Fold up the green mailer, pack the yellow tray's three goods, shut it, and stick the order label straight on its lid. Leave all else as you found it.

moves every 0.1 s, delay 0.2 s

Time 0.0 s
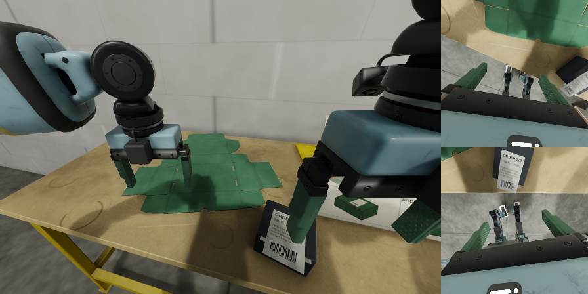C531 R534544274500600500600500499110e608511269 L466562309500600500600500500110e397518277

hold
B500501500
B501504501
B503509501
B505513501
B506517502
B507521503
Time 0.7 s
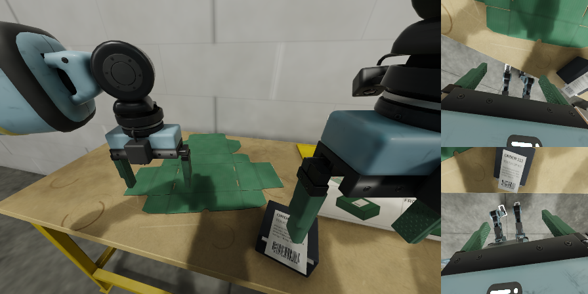C531 R533544274499600500600501499110e606511269 L466562309500600500600500500110e395518278

B508525503
B509528503
B510530504
B510532504
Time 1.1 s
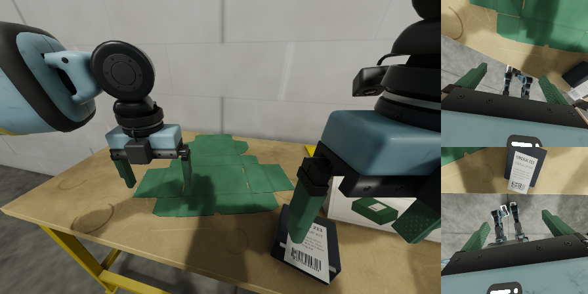C531 R534544274500600500600500499110e608511269 L466562309500600500600500500110e397518277

B511534504
B512536504
B512538505
B512538505
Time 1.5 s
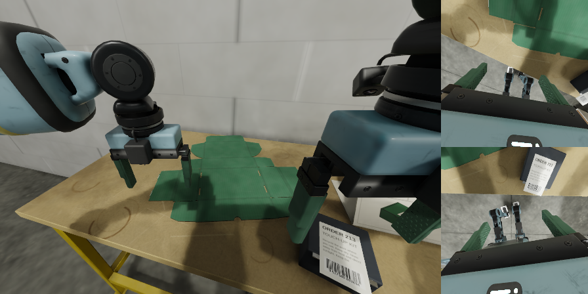C531 R534544274500600500600500499110e605511270 L466562309500600500600500500110e394518278

B512538505
B512537505
B512536504
B512534504
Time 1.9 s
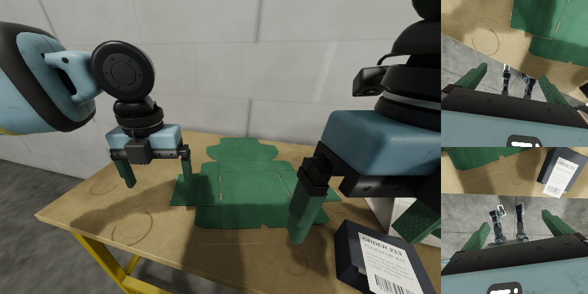C531 R534544274500600500600500499110e605511270 L466562309500600500600500500110e394518278

B511532504
B509530504
B508527503
B508524503
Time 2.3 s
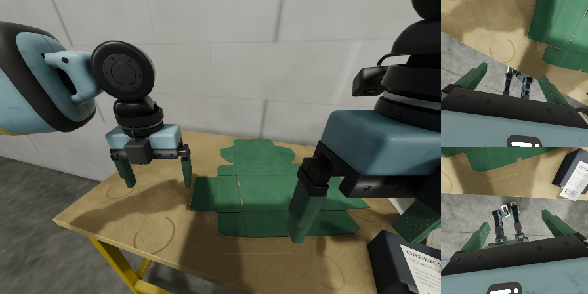C531 R534544274500600500600500499110e606511269 L466562309500600500600500500110e395518278

B507521503
B506517502
B504513501
B503508501
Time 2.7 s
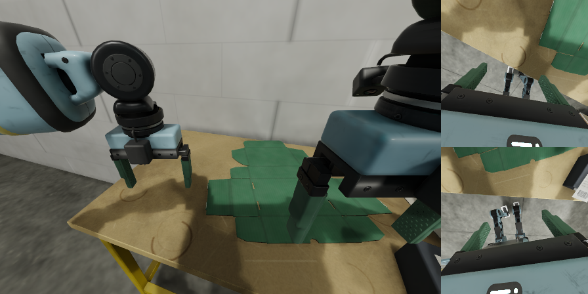C531 R534544274500600500600500499110e608511268 L466562309500600500600500500110e397518277

B501504501
hold
hold
hold
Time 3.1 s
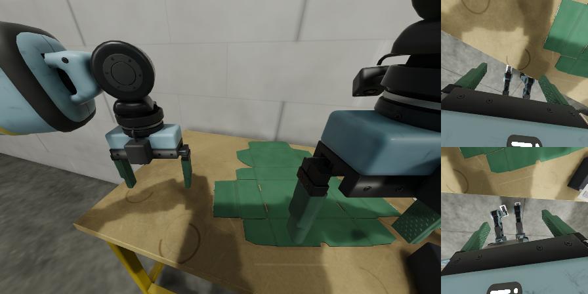C531 R534544274500600500600500499110e608511269 L466562309500600500600500500110e397518277

hold
R501502503500500500490 L500502499500502501460
R510513517 L502511491503513507460
R519525532 L505522483506524514460
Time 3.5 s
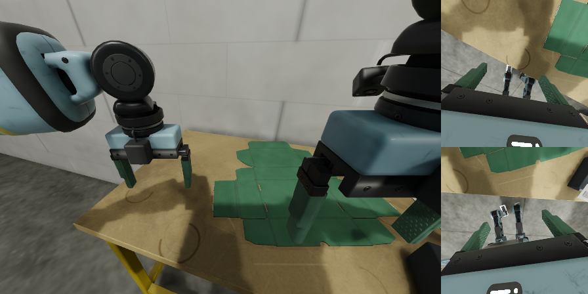C531 R534544274500600500600500499103e608511269 L466563309499600500600501499103e397518278

R524531539e518527500 L507527480506529517460
R524532540e516524498 L507526480506530517460
R523531540 L506525479506530516472
R523531540500499500500 L507525479507530516500e525496508
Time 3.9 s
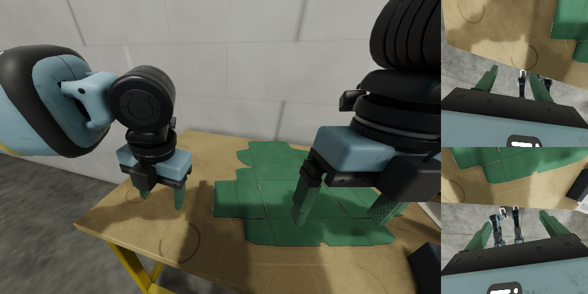C531 R542555288500600499600500499100e614522269 L468572302481598511592521466053e403518281

R524531540 L508526480507530517500
R524531540 L509525481506530517500
R523531541 L509525481506530516500
R523532541e501515503 L509524481506530516500
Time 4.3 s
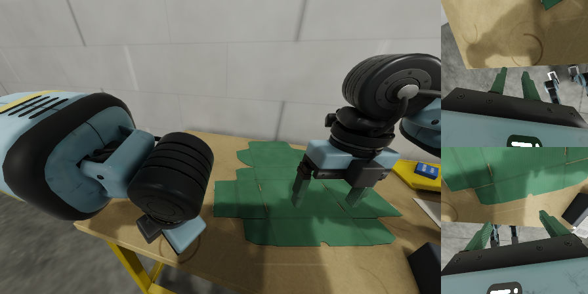C531 R552569305500600499600500500100e618532269 L471583293467589533559546434032e416518285

R523531541e500512503 L510524480506529517500
R523531541 L510523481506527516500
R523531541501499500500 L506514489504517509500e530501501
R523530541 L502505497501506503500
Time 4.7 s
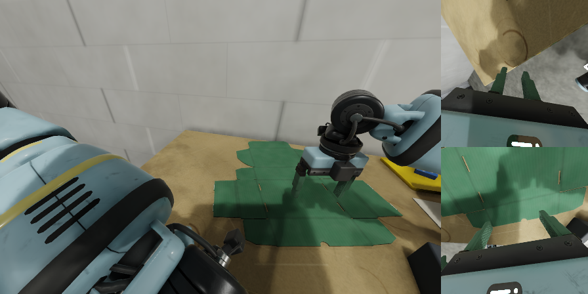C531 R563582322500600499600500500100e618538271 L475593284466576556512562423032e435519288

R522531541
R520531539
R513526524
R504521509
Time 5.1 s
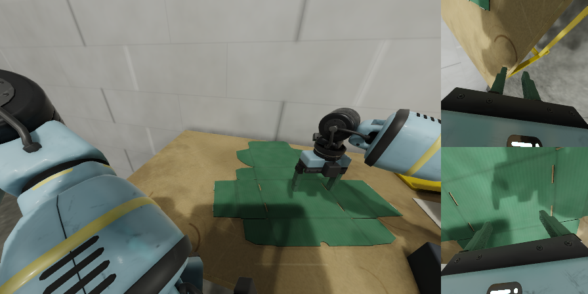C531 R574598341500600499600500501100e613545276 L476596283468573561500564423032e438519288

R499518502 L500499499
R499517500501500500500
R499511500
hold
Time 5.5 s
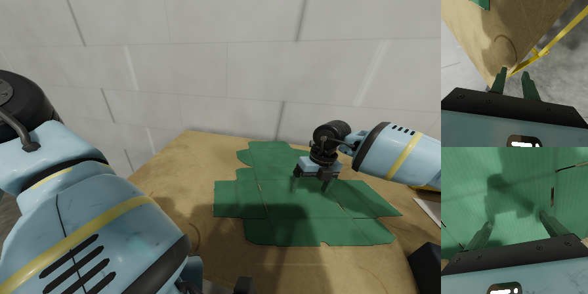C531 R575606344500600500600500501100e613548277 L476596283468573561500564423032e438519288

hold
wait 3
L501501502
hold
hold
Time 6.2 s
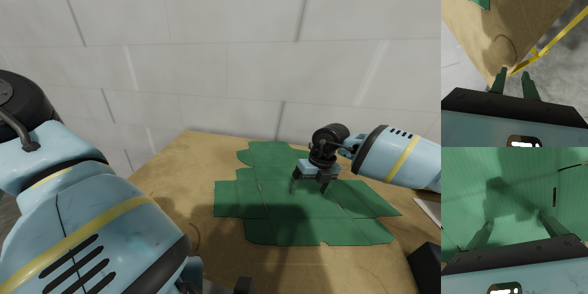C531 R575606344500600500600500501100e613548277 L477596283468573561500564423032e438519288

hold
R484508497
R469508493
R460508491
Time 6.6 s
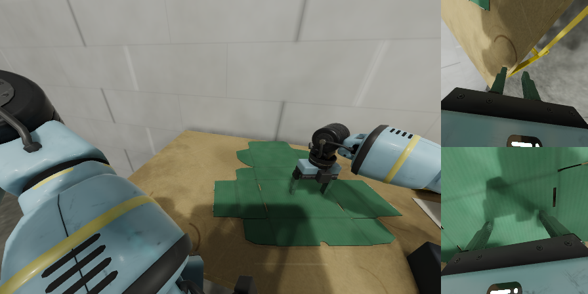C531 R574606344500600500600500501101e612548277 L477596283468573561500564423032e438519289

R460508490
R460508489e485500510
R461508490
R461508489
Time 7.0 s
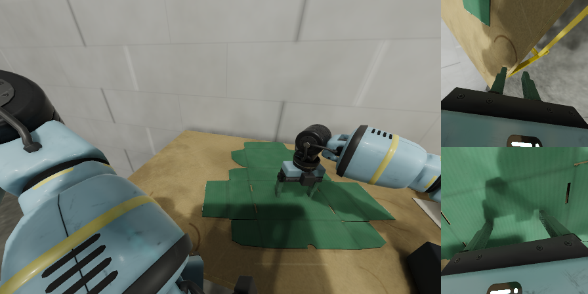C531 R558606340500600501600500501100e607548281 L477596283468573561500564423032e438519288

R460508490
R460508490
R461508490
R461508490
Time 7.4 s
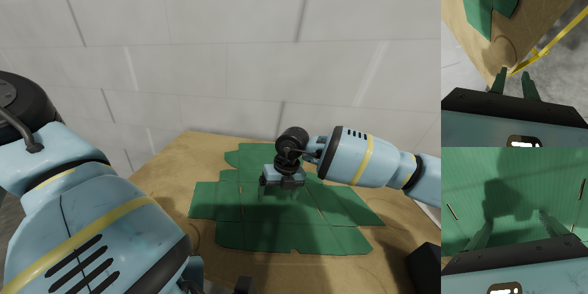C531 R542606337500600500600500501100e599548285 L477596283468573561500564423032e438520289

R460508489
R461508489
R461508489e475501509
R460508489e472500509
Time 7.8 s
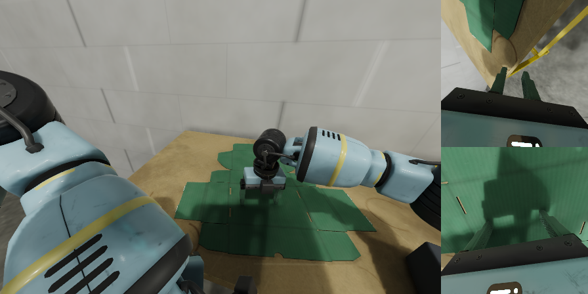C531 R525606333500600501600500501101e590549289 L477596283468573561500564423032e438520289

R460508490
R460508490
R460508490
R460508490
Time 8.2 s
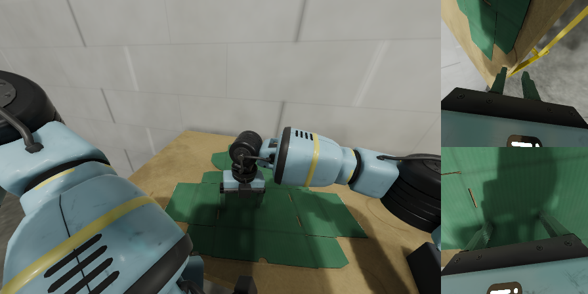C531 R509606329500600500600500501100e578548293 L476596283468573561500564423032e438519289

R463508490
R475508493
hold
hold
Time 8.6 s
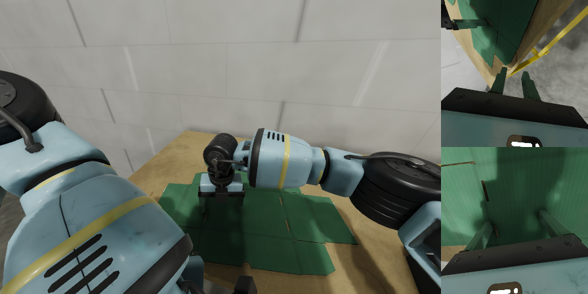C531 R497606326500600500600500501100e567548294 L477596283468573561500564423032e438519289

hold
R510498502499501500500
R524489505499502500500
R538488510500504501500
R545493511500504501500
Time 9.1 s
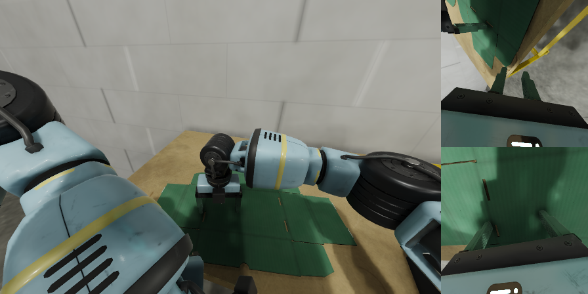C531 R502604327501600500600499499100e572547293 L477596283468573561500564423032e438519288

R547497512500504500500
R547498513500504500500
R547498513500504500500
R545500511500504500500e528498490
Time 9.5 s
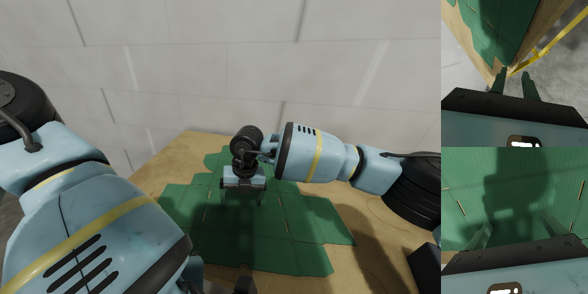C531 R520602332500600500600500494100e587547290 L477596283468573561500564423032e438519288

R528506507e516499494
R510511503
R501515502 L499500500
R499514500
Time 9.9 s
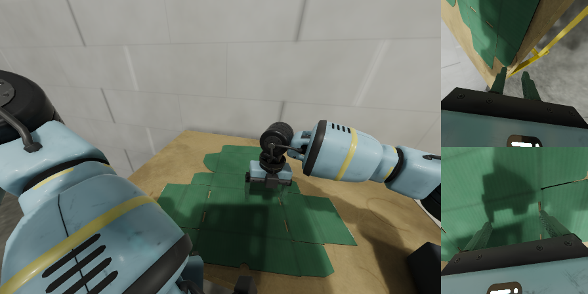C531 R535603335500600500599500490100e595547287 L477596283468573561500564423032e438519288

R494509494
R487509488
R482509483
R481509481
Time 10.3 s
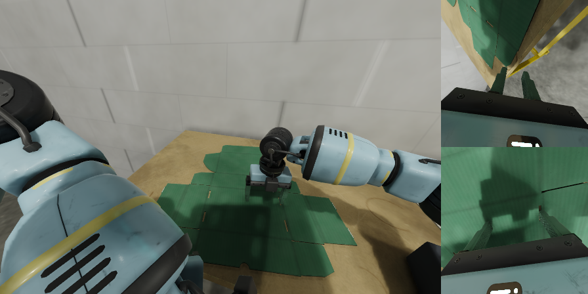C531 R533606334500600501599500489100e594548287 L476596283468573561500564423032e438519288

R482509482
R482509482
R482509482
R482510481
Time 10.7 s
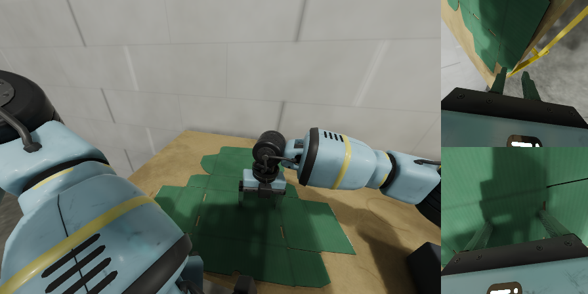C531 R526606328500600501599500489100e593548288 L476596283468573561500564423032e438519288

R481510481
R482510481
R488510487
hold
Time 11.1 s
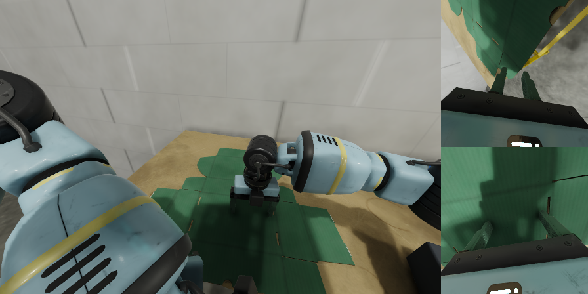C531 R521606323500600501599500489100e590548289 L476596283468573561500564423032e438519288

hold
hold
R498509496 L511509497500509497500
L522518494500517495500
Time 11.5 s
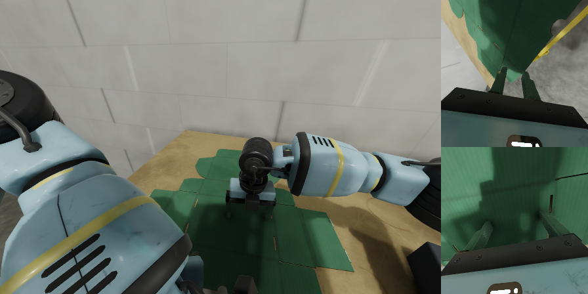C531 R519606321500600501599500489100e589548289 L476596283468573561500564423032e438519288

L522524496500516495500
L516525501499511497500
L509516509499506498500
L505503515
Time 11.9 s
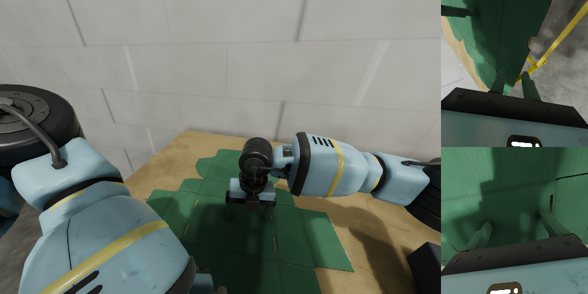C531 R519606321500600501599500490100e589548289 L485606282487575565487564424032e442525290

L503488514499503497500
L502476511496506494500
L503473515493506493500
L504475519489506493500e452484488
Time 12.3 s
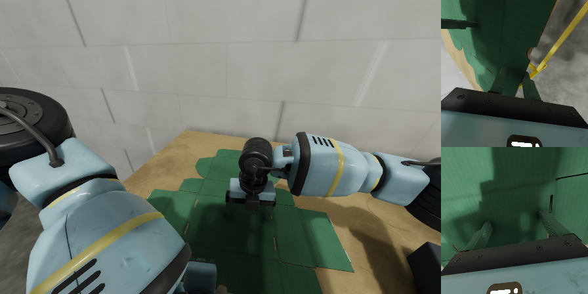C531 R519606321500600501599500489100e589548290 L486602286494577563486562423033e433522290

L506478524487505493500
L506482527486504494500
L506487528485502497500
L505492529483501500500
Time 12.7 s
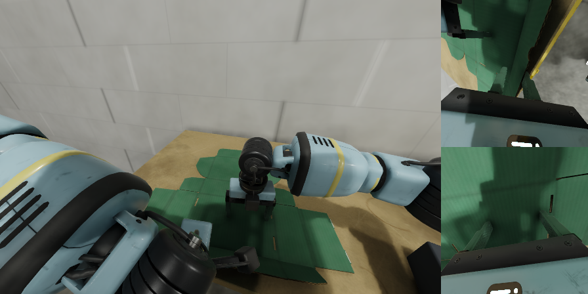C531 R519606321500600501599500489100e589548290 L489592296506589545485545412032e415518285

L505498529482500502500
L505504529482500503500
L505510528483500503500
L504513525484500502500
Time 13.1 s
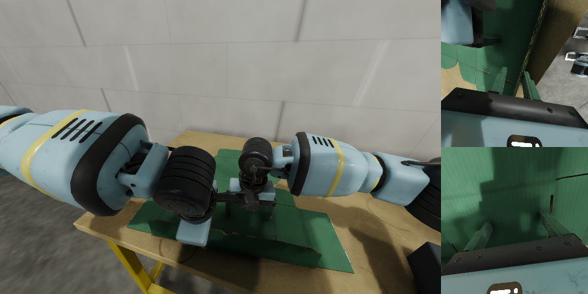C531 R519606321500600501599500489100e589548290 L491592308503598519483519403032e413522286

L502510515490500501500
L500503505498500500500
L498496491507500499500e494488495
L496493480514499498500
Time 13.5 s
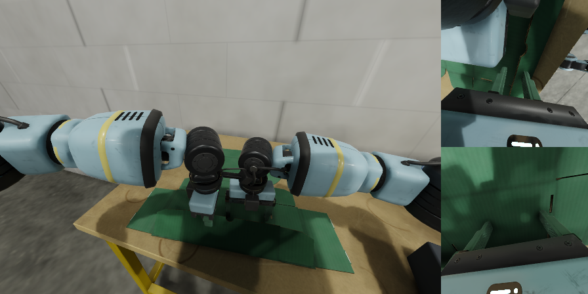C531 R519606321500600501599500489100e589548289 L492595312502600507483507402032e417528289

L495496473516499498500
L495502472515500498500
L496506472514500498500
L496507475513500497500
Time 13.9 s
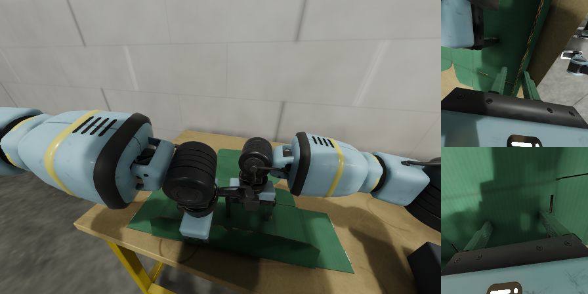C531 R519606321500600501599500489100e589548289 L489594300505595531484531406032e412521286

L497505484508500498500
hold
hold
hold
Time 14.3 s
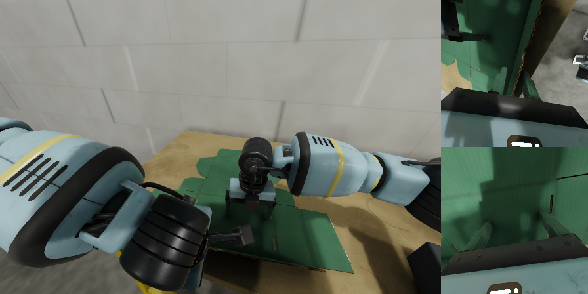C531 R519606321500600501599500489100e589548289 L488595295507591540485541410032e413520285

R499509497499500500460 L500500500500500500468
R499509497499500500460
R499510497499500500460
R500510498499500500468
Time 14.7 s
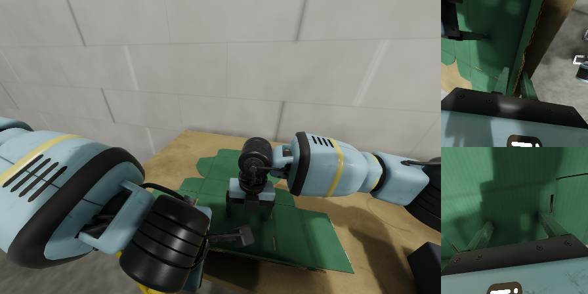C531 R518606320500600501599500489074e589548290 L488595294507591540485541410004e413520285

hold
R501509499
R501506499
R501490499
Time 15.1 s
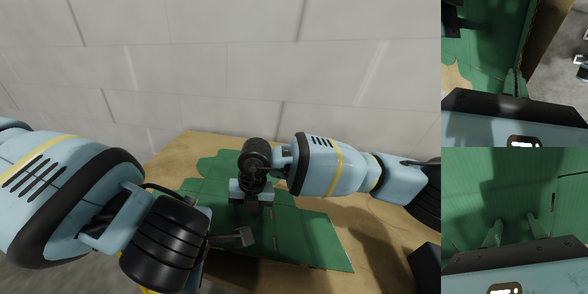C531 R518606320500600501599500489051e589548290 L489595294507591540484541410002e413520285

R503473501499500501500 L500499501
R513469514501499509500 L497493499501497500500
R525478526501497517500 L493486497502494500500
R532484531501497520500e538506482 L492483497503492500500e497485493
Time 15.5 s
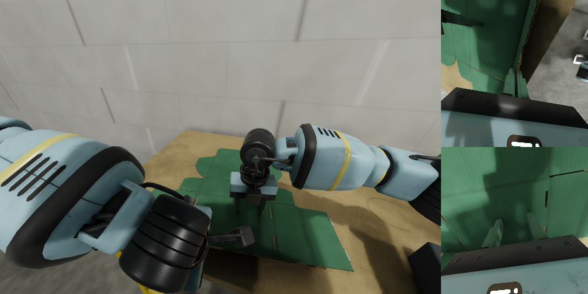C531 R522596324491600501599509491050e593545288 L488593294506591541487542410002e413519285

R532485532501497520500 L491482497503492500500
R530484533501496520500 L491482497503493500500e494494496
R531484532501496520500 L491484497503494499500e493502498
R532483532502497520500 L495491499502496500500e496502500
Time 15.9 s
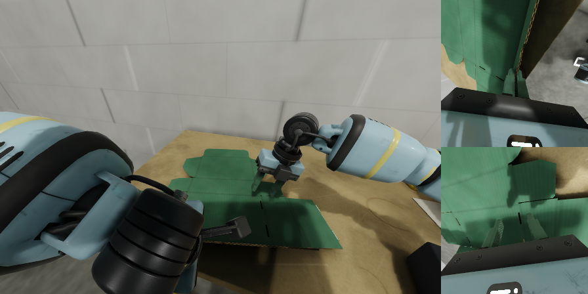C531 R536589338462592500592538496050e607549281 L484585293501589546497546411002e411514282

R530487530502497519500 L498497499501498500500e499503501
R517505519501498514500 Le500502501
R503524507500499508500 L500500500
R497534500500500505500
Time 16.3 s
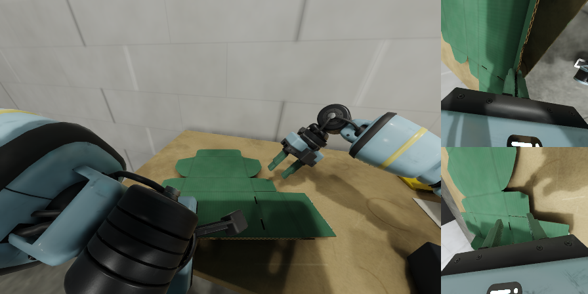C531 R546587348441581500581559500050e610554278 L482584292500588547500547412002e409515282

R494533499500500505500
R484522500
R474510500500500501500 L500501501499500500500
R480503500 L499505503494500500500
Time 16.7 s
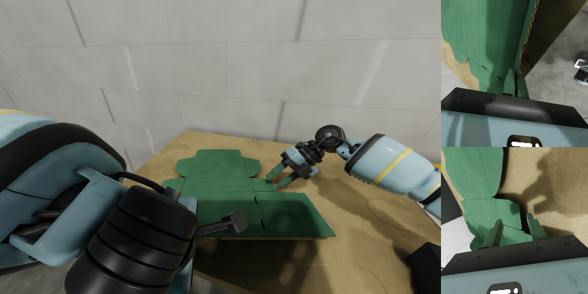C531 R541600348436577500577564500050e609562278 L483584292500588547500547412002e410515282

R491500499 L500510505488500499500
R497498499 L502512507486501499500
R497497500 L501513507485501499500
R498497500 L501512506485501499500
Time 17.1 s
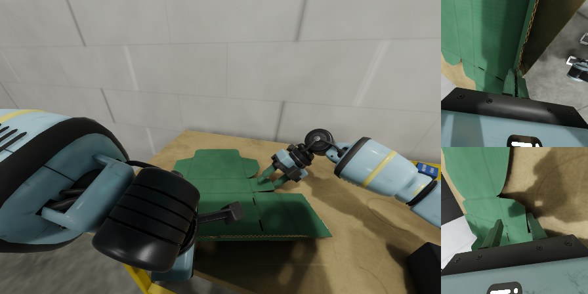C531 R537600348436577500577564500050e607562279 L482587294499594533500533406002e408520283

R497496500 L501512506485501500500
R492491500500500496500 L501512506486501500500
R486485500500500492500 L500511505487501500500e503511504
R481483499500500489500 L500506503492501500500
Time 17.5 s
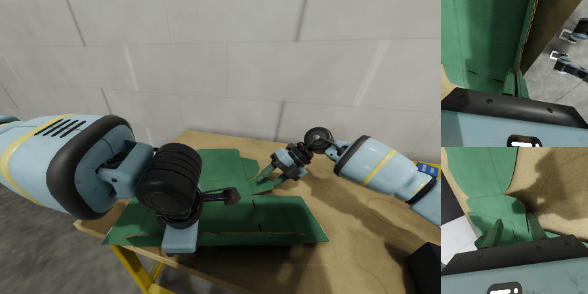C531 R535597348439579500579561500050e606561280 L483593297500600509500509400002e406527285

R480486499500500487500 L500502501
R478490500500500486500
R476494500500500487500
R475498500500500487500e471482512
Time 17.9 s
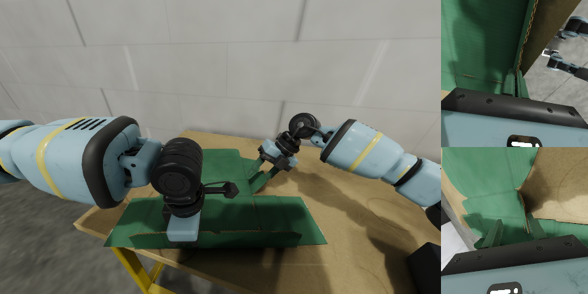C531 R527591348453588500588547500050e597552286 L483594298500600504500504400002e407528286

R476503500500500487500
R477508501500500487500
R478512501500500487500
R480516500501500487500
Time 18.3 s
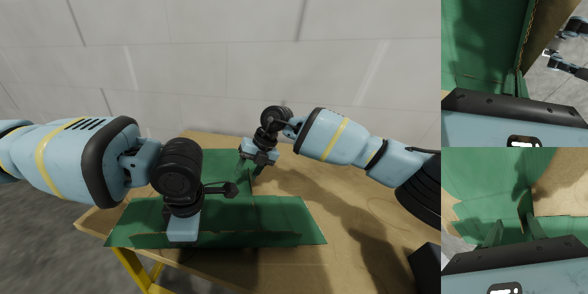C531 R515593348474597499597526500050e583546291 L483594298500600504500504400002e407528286

R482519500501500487500
R486523500500500489500
R490524500500500491500
R495516500
